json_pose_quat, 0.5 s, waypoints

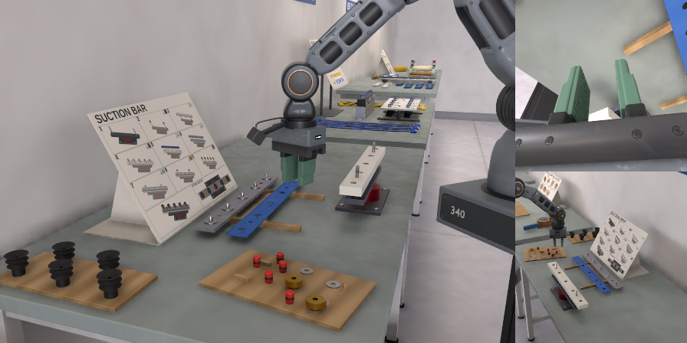R 455 -206 146, -1 0 -100, 33 -94 0, 30. Base. Camera 927 612 416, -41 -87 -27, -91 42 0
{"arm": {"position": [0.455, -0.206, 0.146], "rotation": [0.000, 0.986, 0.169, -0.003], "gripper": 0.030}, "base": [0.000, 0.000, 0.000]}

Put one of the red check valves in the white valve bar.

{"arm": {"position": [0.575, -0.138, 0.065], "rotation": [0.002, 0.997, 0.074, -0.002]}, "base": [0.000, 0.000, 0.001]}
